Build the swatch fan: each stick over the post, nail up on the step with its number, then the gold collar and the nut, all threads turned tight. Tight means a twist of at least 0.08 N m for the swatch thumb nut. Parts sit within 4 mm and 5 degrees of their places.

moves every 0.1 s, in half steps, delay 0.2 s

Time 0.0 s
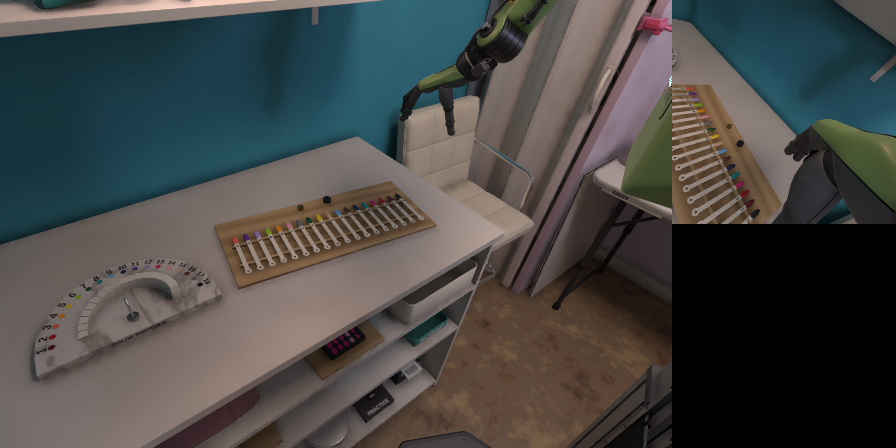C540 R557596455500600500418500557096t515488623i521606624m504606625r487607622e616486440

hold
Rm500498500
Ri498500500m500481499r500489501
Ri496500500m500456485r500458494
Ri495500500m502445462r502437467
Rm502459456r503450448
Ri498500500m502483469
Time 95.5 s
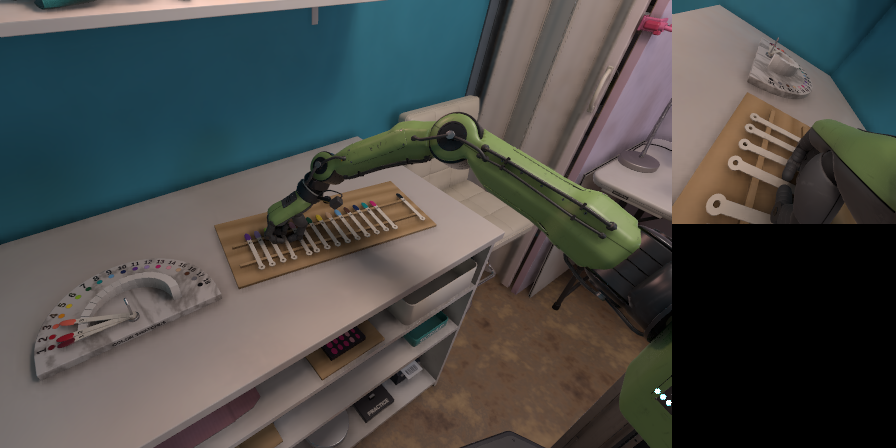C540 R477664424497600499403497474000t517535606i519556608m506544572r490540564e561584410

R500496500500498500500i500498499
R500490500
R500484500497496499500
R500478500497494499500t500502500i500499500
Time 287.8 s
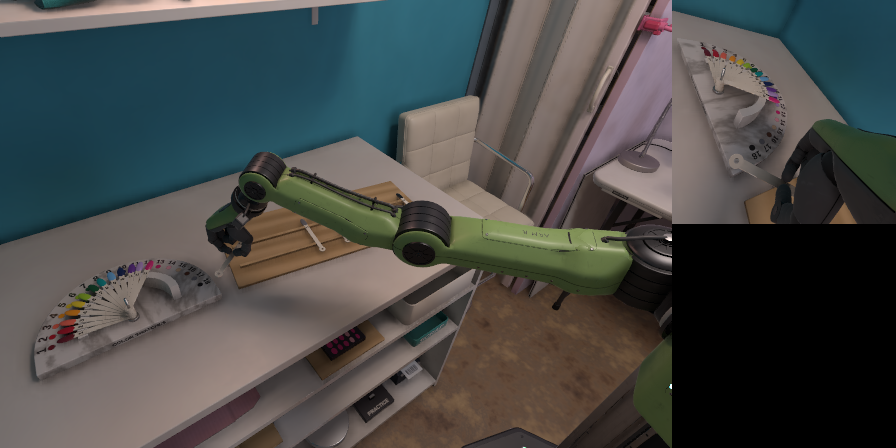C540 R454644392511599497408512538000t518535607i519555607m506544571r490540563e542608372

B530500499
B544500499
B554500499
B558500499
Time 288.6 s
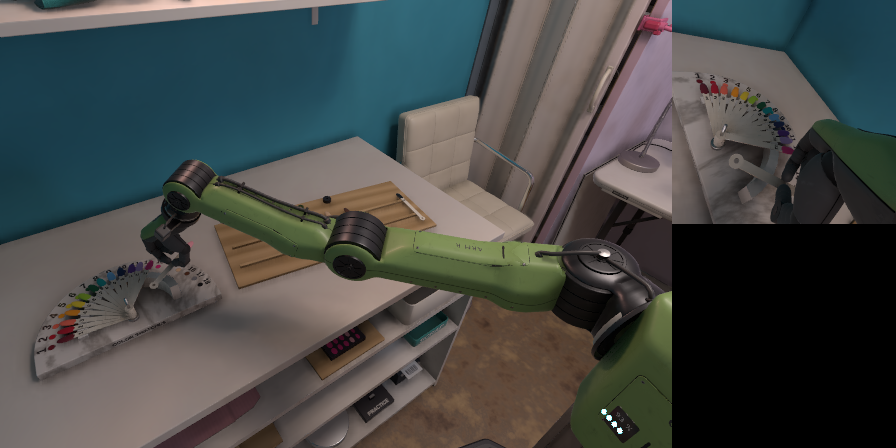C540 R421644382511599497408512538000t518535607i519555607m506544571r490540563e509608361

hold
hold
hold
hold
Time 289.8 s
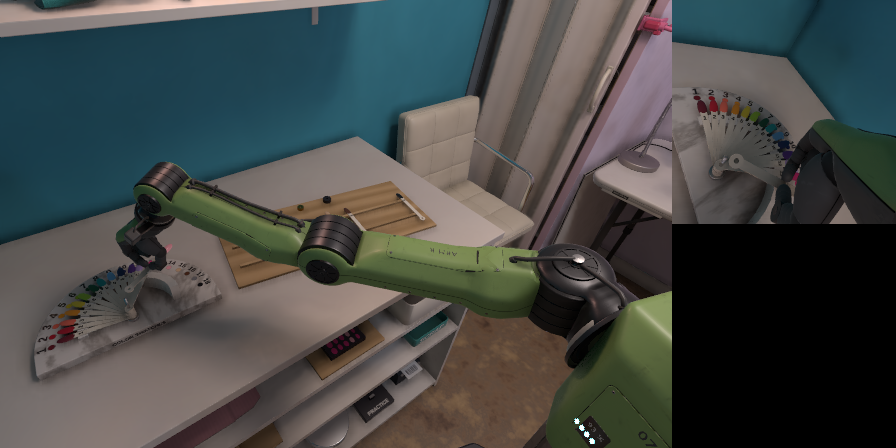C540 R416644380511599497408511539000t518535607i519555607m506544571r490540563e504609359

R493510495
hold
hold
hold
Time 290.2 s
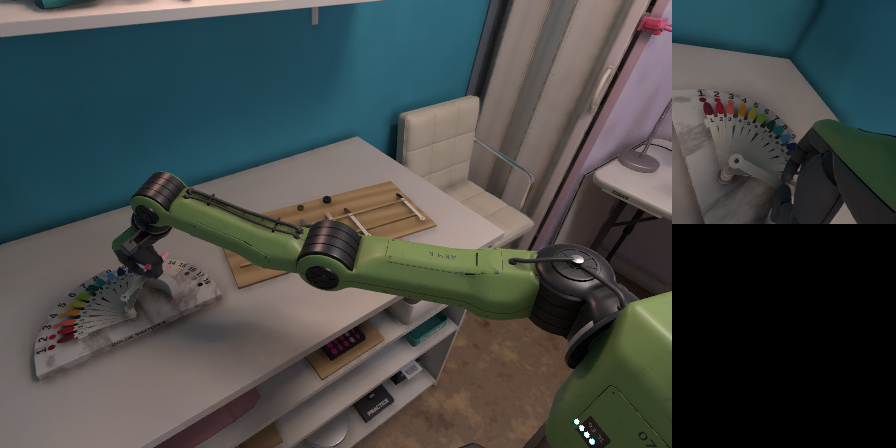C540 R414647378510599496408510539000t518535607i519555607m506544571r490540563e504609358

hold
R498502501
R498506501
R498506501
R496506502
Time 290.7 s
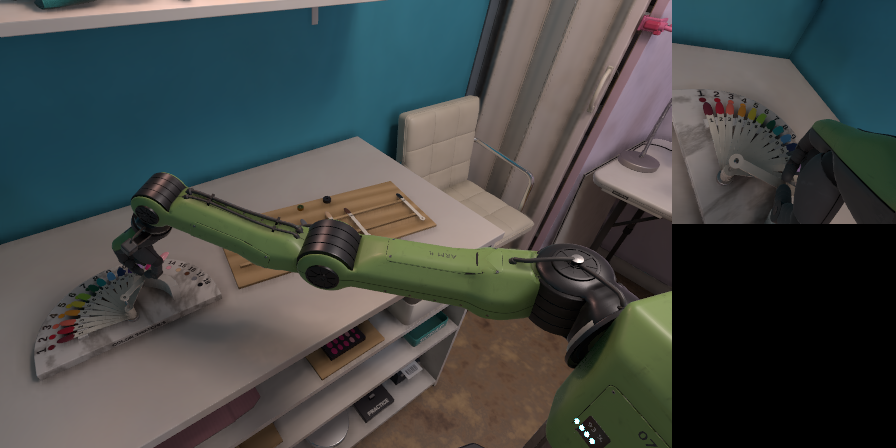C540 R414647378509599496408510539000t518535607i519555607m506544571r490540563e503609358

R498506501
R500506500500500500500
R500508500
R500506500
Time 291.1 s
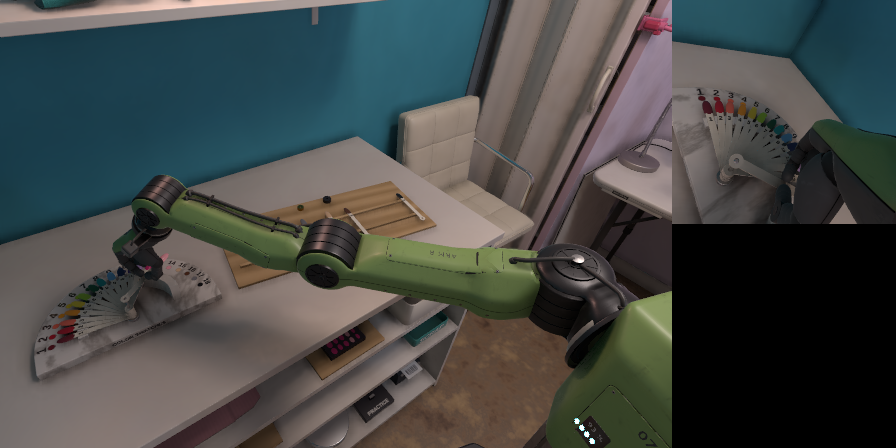C540 R414649378509599496408510539000t518535607i519555607m506544571r490540563e503609358

R500504500
hold
hold
hold
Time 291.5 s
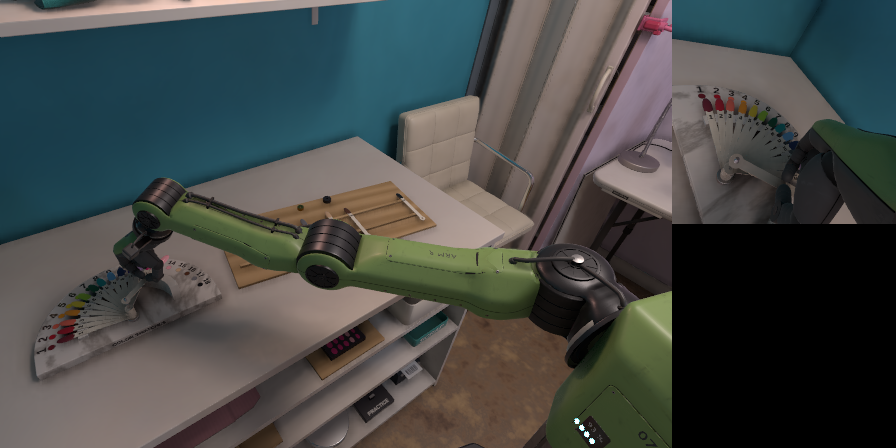C540 R414650378509599496408510538000t518535607i519555607m506544571r490540563e503609358

R499500498502492499500
R497502499504486498500
R496508500503490501500
R492514502502498504500
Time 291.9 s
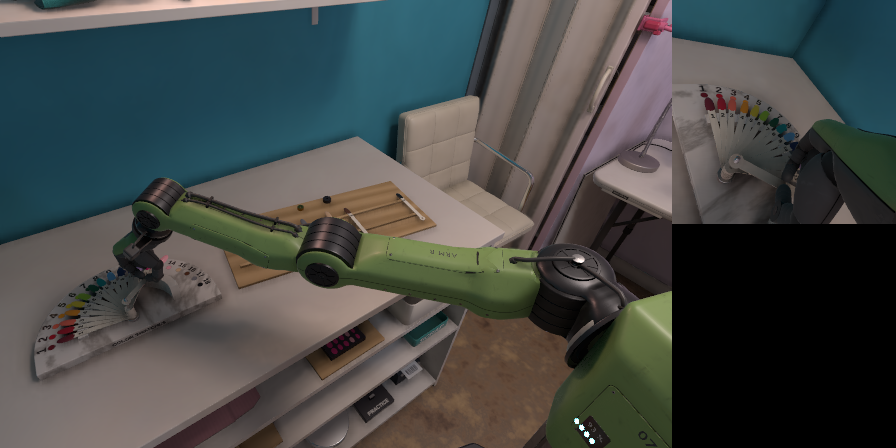C540 R413650378510599498406510534000t518535607i519555607m506544571r490540563e503606358

R492518502500504504500
R494516501500504504500
R496510502
hold
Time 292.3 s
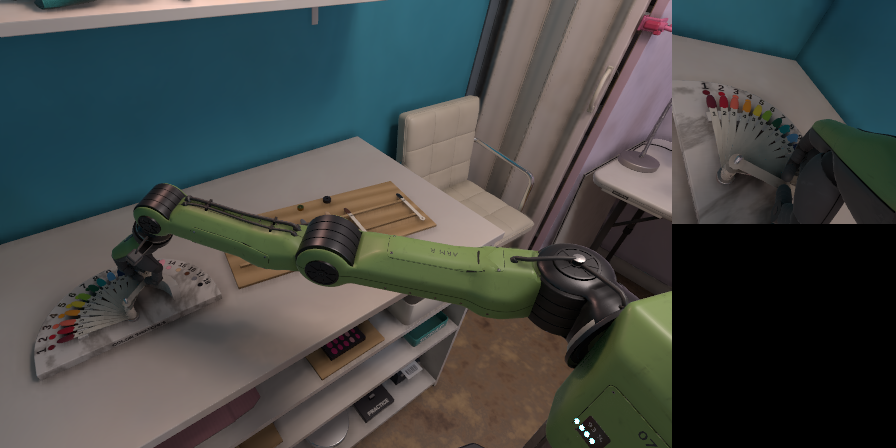C540 R412653379508600498406508534000t517535607i519555607m506544571r490540563e503607358

R500500500
hold
Ri500499500
Rt500501500i500499500
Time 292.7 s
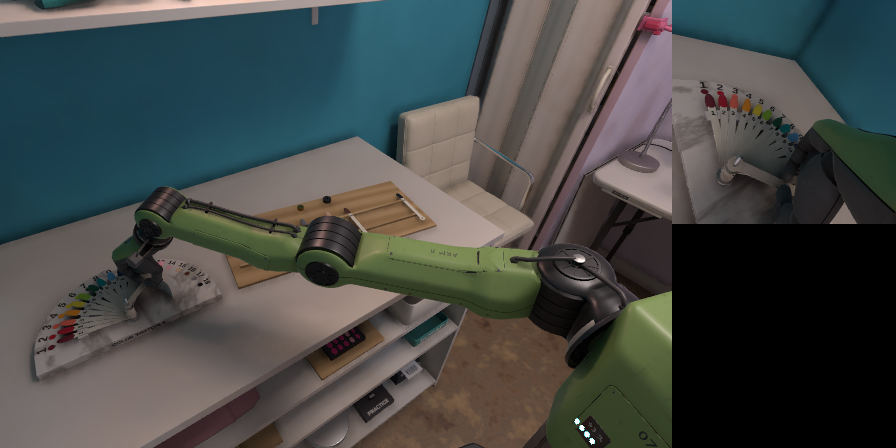C540 R412654379507600499406507534000t517535607i519555607m506544571r490540563e503607358

Rt500499500i500501500
Rt500498500i500502500
Rt500496501i499504500
Rt500497500i499506500m500500501r500500501
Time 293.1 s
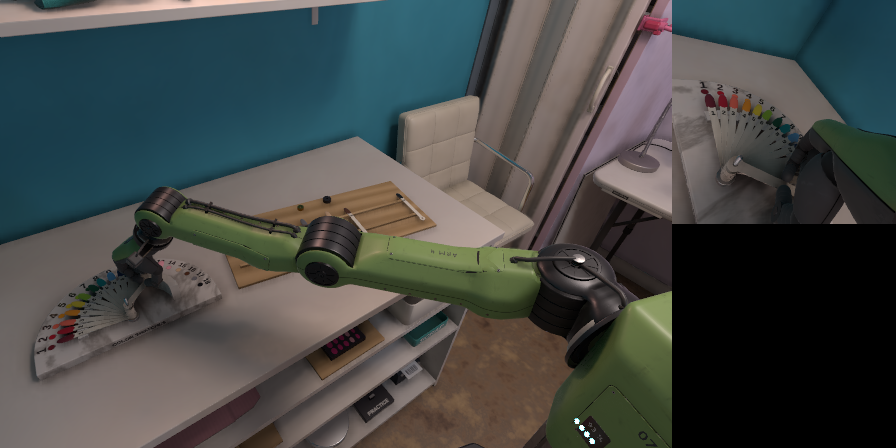C540 R412654379507600499406507534000t517534607i519556607m506544571r490540563e503607358

Rm500500502r500500502
Rm500500502
Rm500500502r500500502
Rm500500502
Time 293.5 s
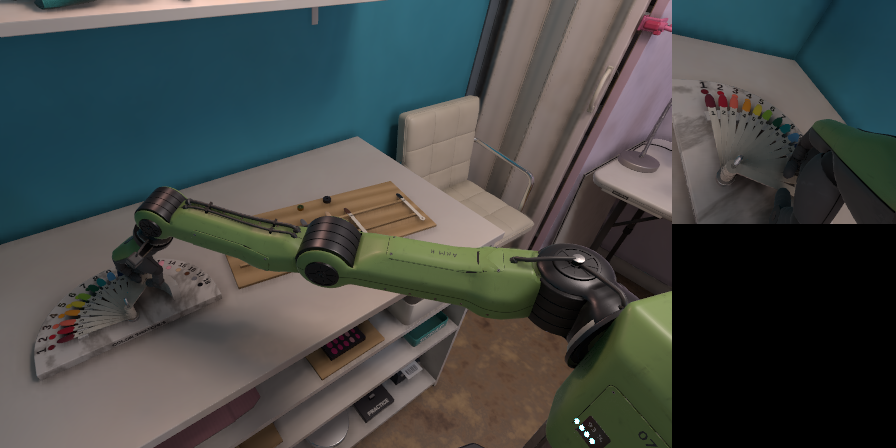C540 R412654379507600499406507534006t517531607i518562608m506543573r490540565e503607358

R500498500r500500501
R500494500
R500488500
R500482500
R501476506501500502500
R499478540508500507500
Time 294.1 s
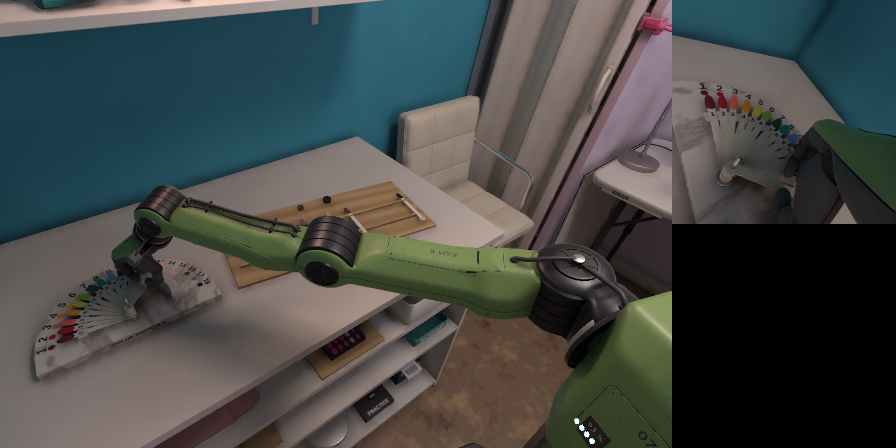C540 R412652379507600499406507534006t517531607i518562608m506543574r490540566e503607358

R500484578517502512500
R503490598520504515500
R505490602520504515500
R508490600520506515500
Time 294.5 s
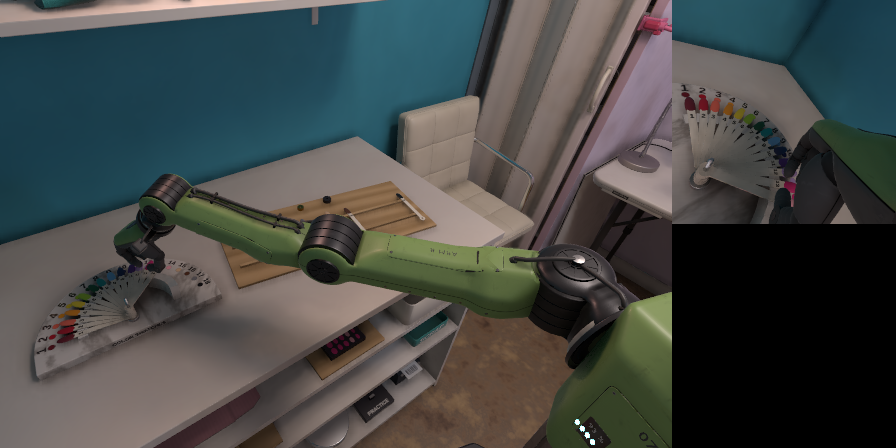C540 R411648390501600506407498536006t517531607i518562608m506543574r490540566e505611364

R514494598520508515500
R516500599520508515500
R519502600520510515500
R525504597521512516500
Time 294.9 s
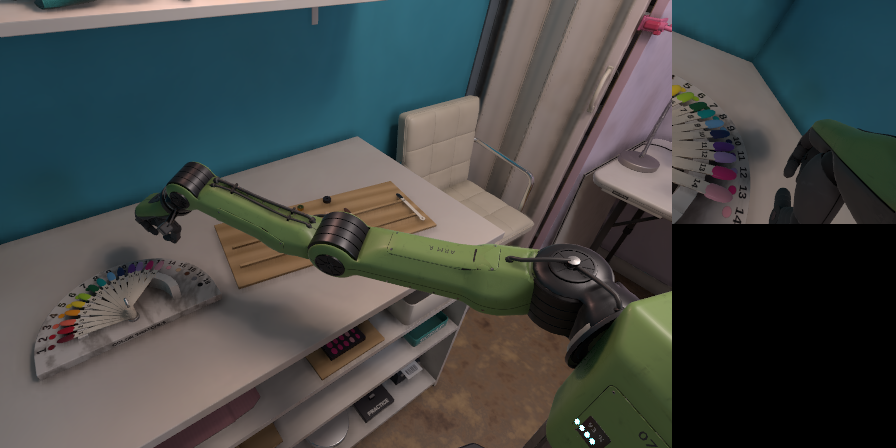C540 R412646409492598519409485538006t517531607i518562608m506543574r490540566e508614371

R528508595520512519500
R533510595520512519500
R537512595520510519500
R542512593520508524500
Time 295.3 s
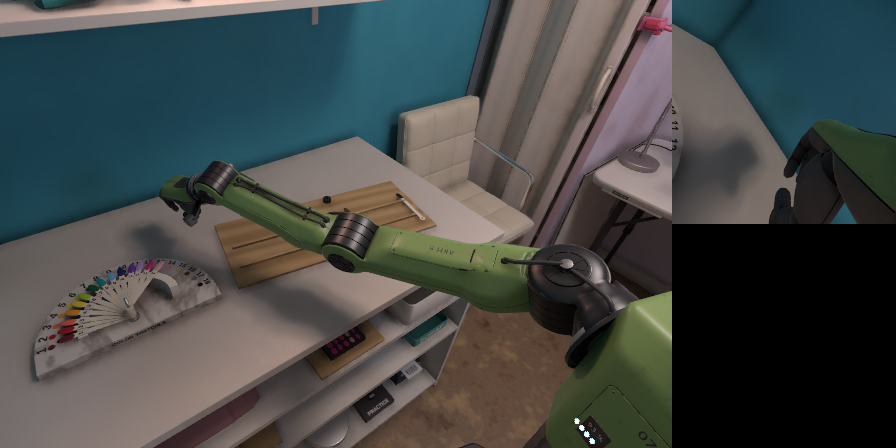C540 R417647431482592534415468542006t517531607i518562608m506543574r490540566e514622380

R548512590519506526500
R552512586519500526500
R559510580519494526500
R561506566516484523500
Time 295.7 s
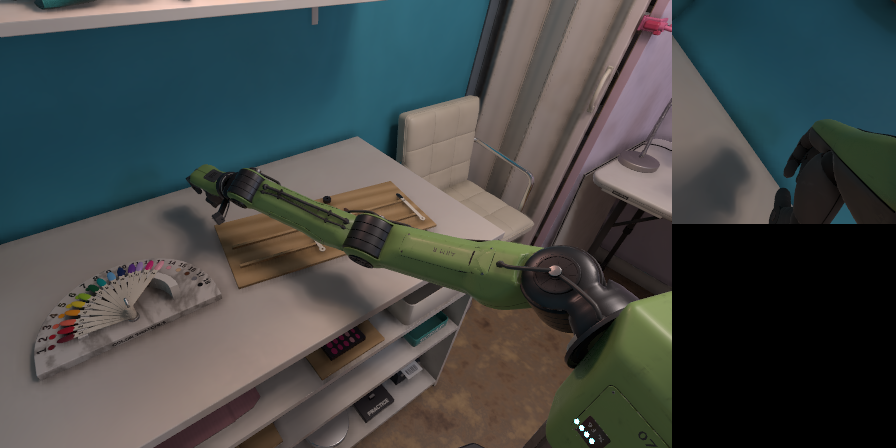C540 R424649451470582548425449541006t517531607i518562608m506543574r490540566e526630391

R557502550511476519500
R552504530506470513500
R546504513500466504500
R539504499496464497500
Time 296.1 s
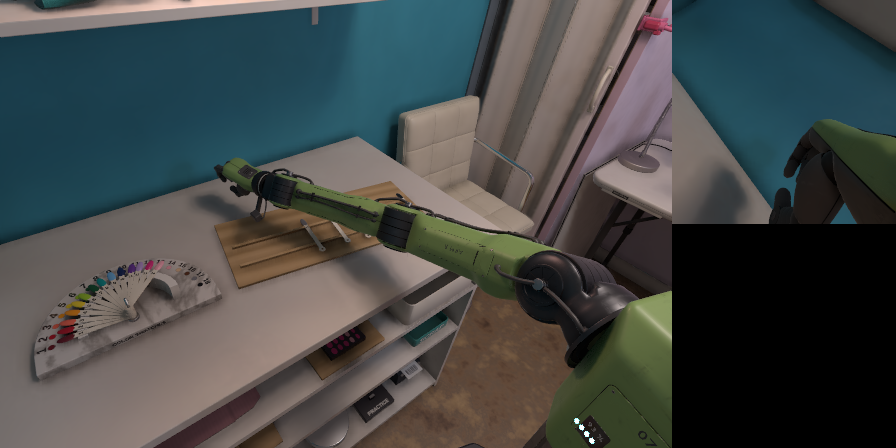C540 R437650467449569552432431524006t517531607i518562608m506543574r490540566e547629409

R532502489493466490500
R528500480492468484500
R523498473492468479500
R517496467491470478500
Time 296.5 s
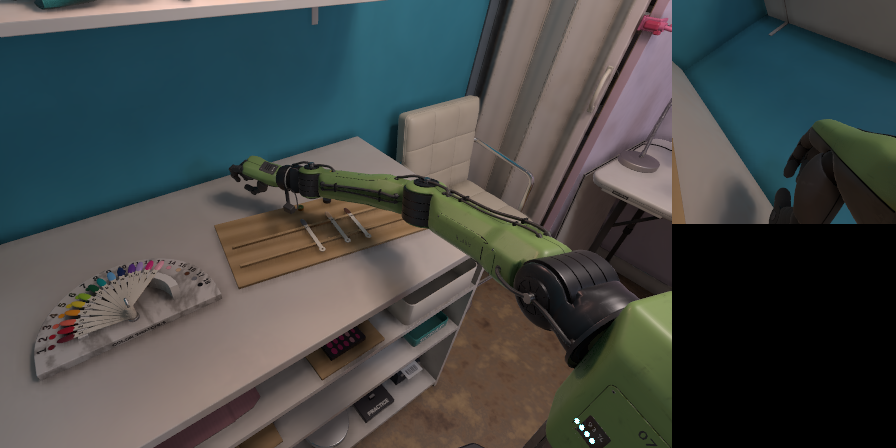C540 R444651466440572536425434508006t517531607i518562608m506543574r490540566e555617416

R512494465492474475500
R507492459492474475500
R502492453491476473500
R498494445492478470500
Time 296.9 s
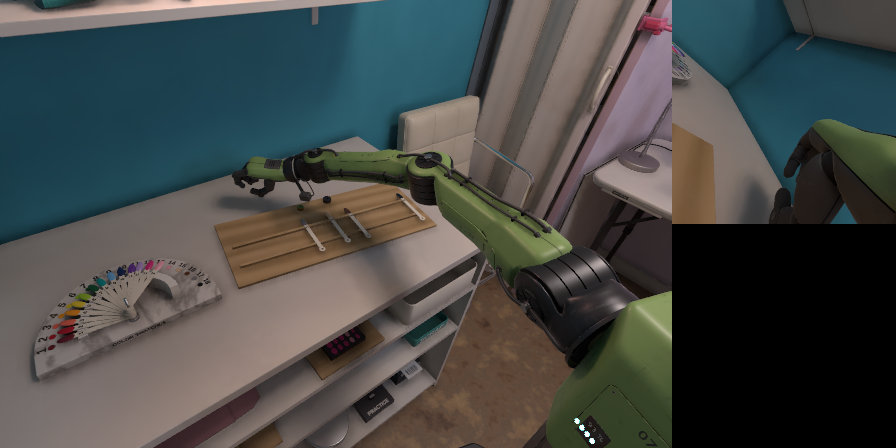C540 R448651458448583520415448494006t517531607i518562608m506543574r490540566e553604417

R495496438492478470500
R494500432492480469500
R495502429492482469500
R496508427492482469500
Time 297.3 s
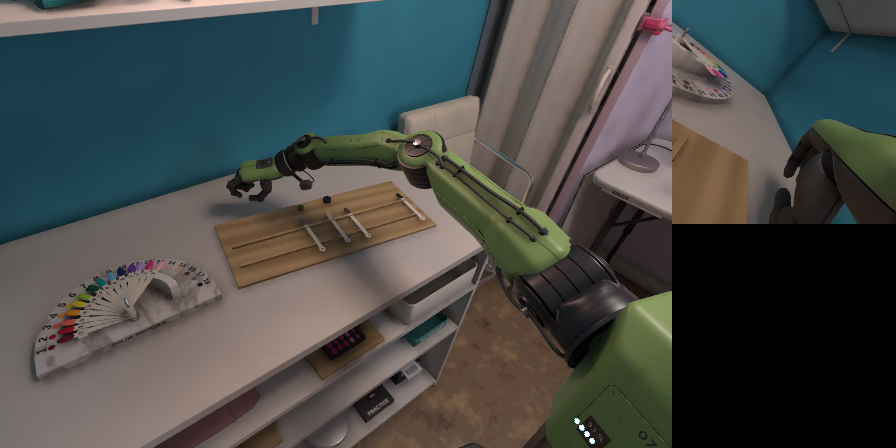C540 R448650446464593507408466481006t517531607i518562608m506543574r490540566e545593412

R498512423491484467500
R500516422491486467500
R503518428492490469500
R504512454495494480500
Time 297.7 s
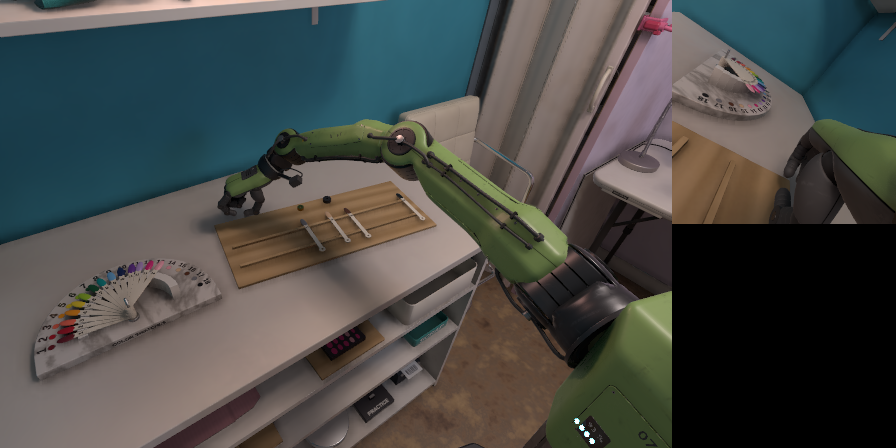C540 R448653430487599498405487471006t517531607i518562608m506543574r490540566e536587405

R503504483
hold
R501498502500500500500
R500498500
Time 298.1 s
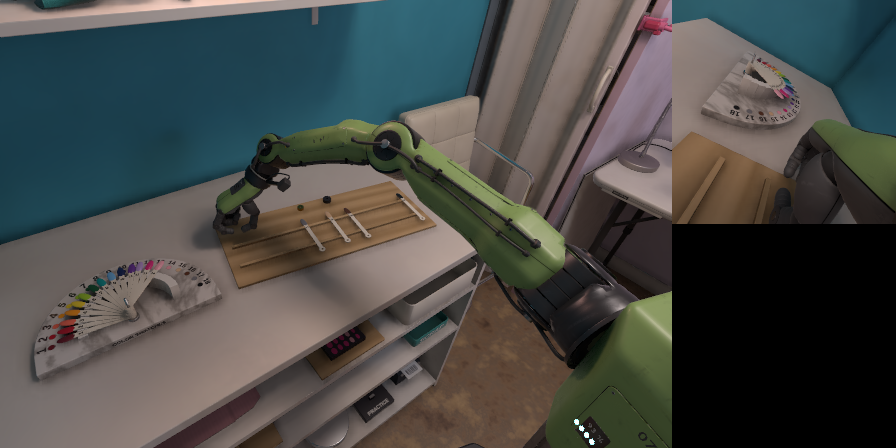C540 R449655421499600495405498468006t517531607i518562608m506543574r490540566e533586402

B499500500
B493500500
B482500500
B468500500
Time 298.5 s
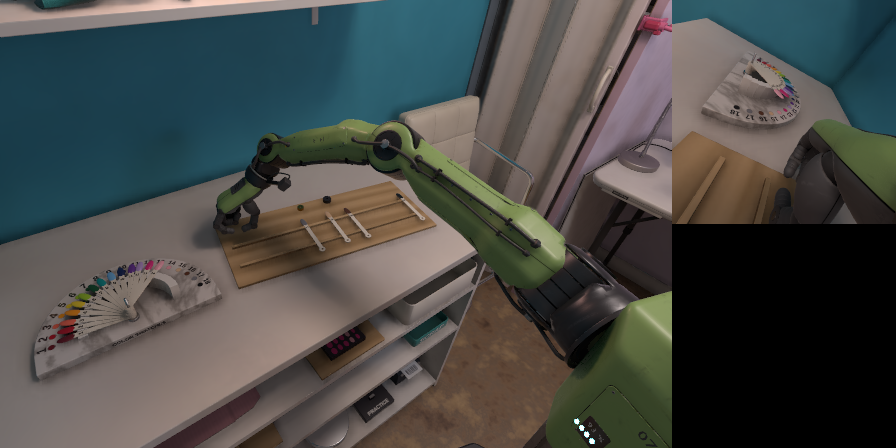C540 R449655422499600495405498468006t517531607i518562608m506543574r490540566e533586403

B456500501
B447500501
B440500501
B436500501
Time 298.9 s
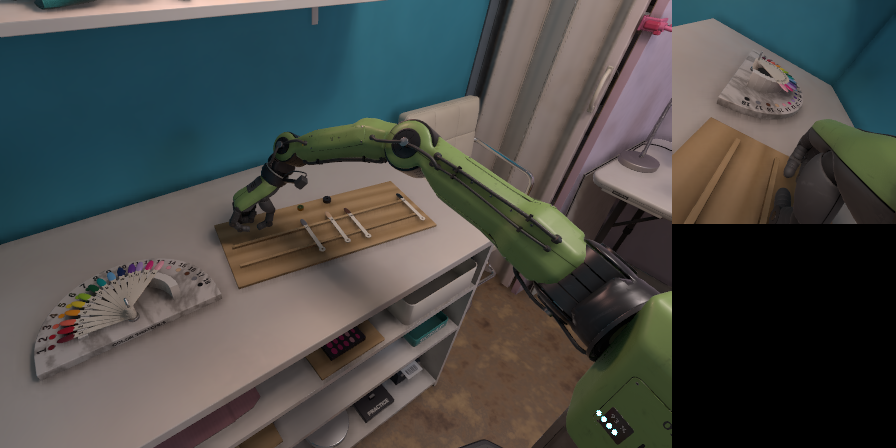C540 R463655426499600495405498468006t517531607i518562608m506543574r490540566e549586408

B436500501
B439500500
B444500500
B452500500
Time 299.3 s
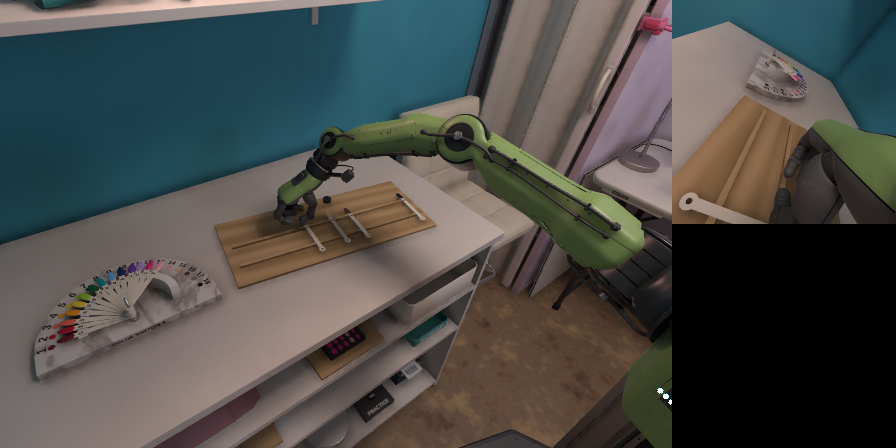C540 R486655433499600495405498468006t517531607i518562608m506543574r490540566e569586414

B462500501
B475500500
B488500500
hold
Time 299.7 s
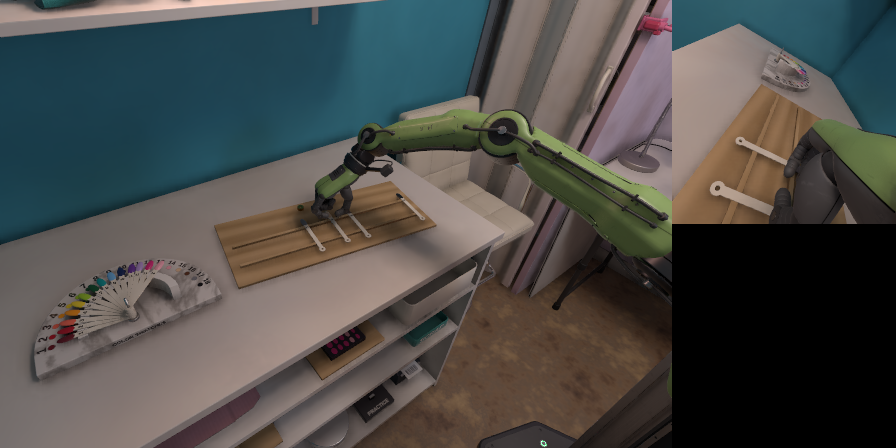C540 R507655440499600495405497467006t517531607i518562608m506543574r490540566e591586421

hold
R499500498
hold
hold
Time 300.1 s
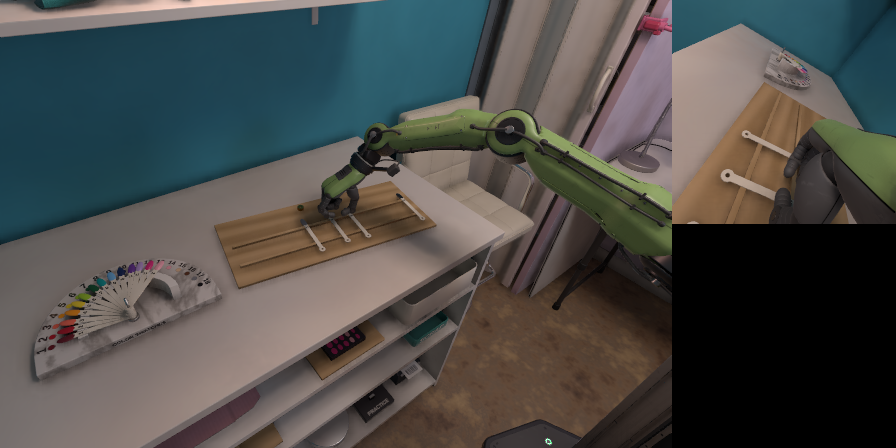C540 R508655440499600495405498467006t517531607i518562608m506543574r490540566e591586421

hold
hold
R497520499503504501500
R496538497506506504500
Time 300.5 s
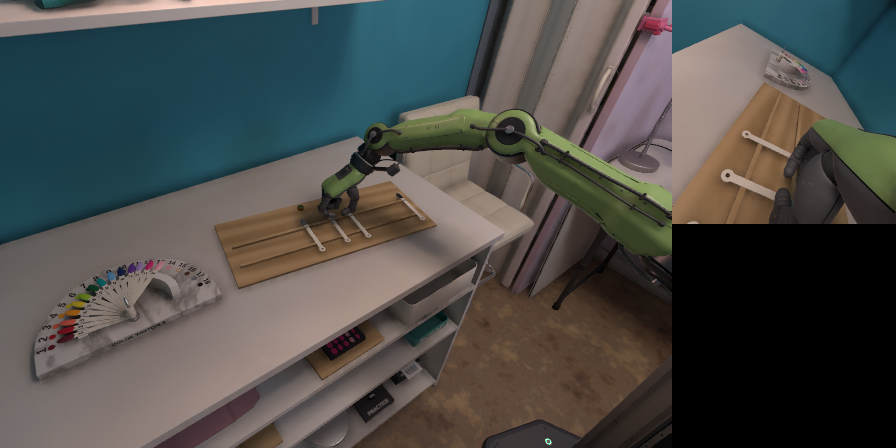C540 R508655440499600495405498467006t517531607i518562608m506543574r490540566e592586421

R499540498505506502500
R500528500503506501500
R500518500503506501500
R500512500
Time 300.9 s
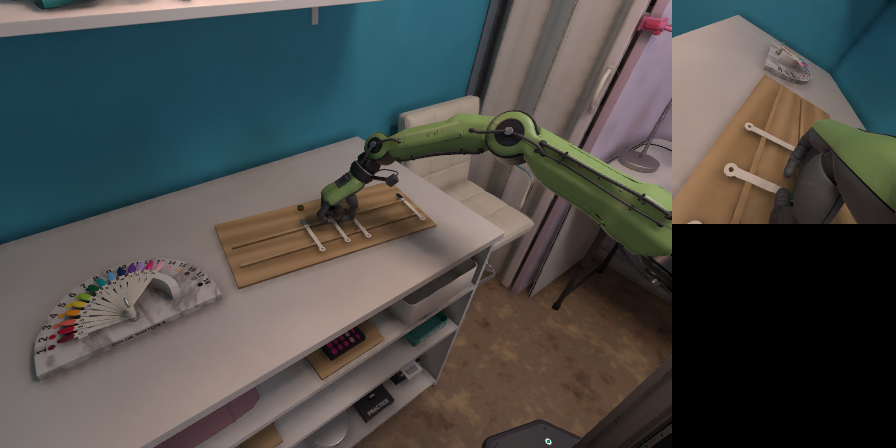C540 R508662440498600498404498471006t517531607i518562608m506543574r490540566e592587422

R500506500500502500500
hold
R500500500
hold
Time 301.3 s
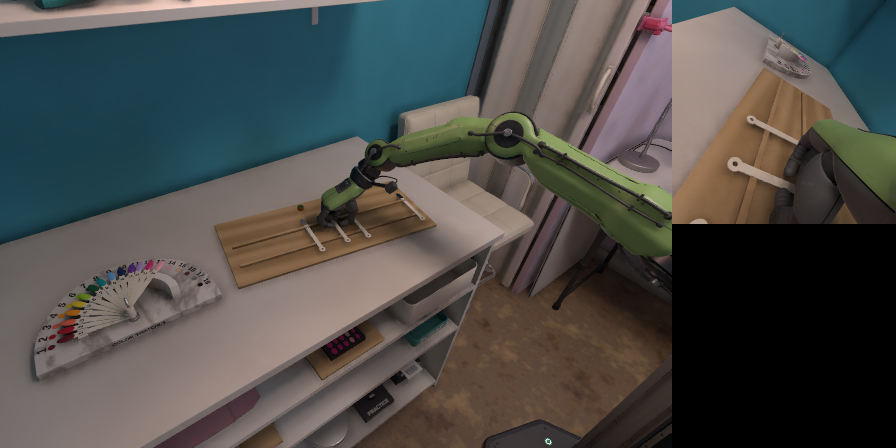C540 R508664440498600499404498474006t517531607i518562608m506543574r490540566e592588422

Rt500504499i500496500
Rt500505499
Rt500505500i500495500
Ri501495500
Ri501495500
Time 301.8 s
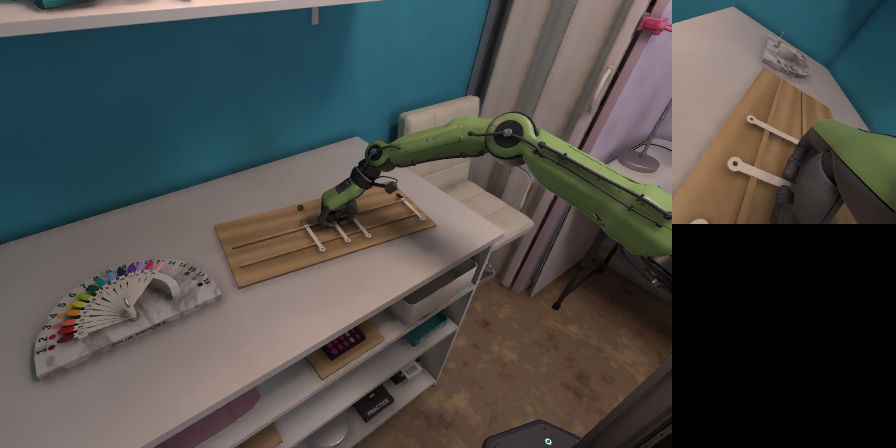C540 R508664440498600499404497474000t517536606i518558608m506543574r490540566e592588422

Rt500498499i500499499
Rt501498499m500500498r500500498
Rt501500499i500498499m500500497
Rt500502500r500501498
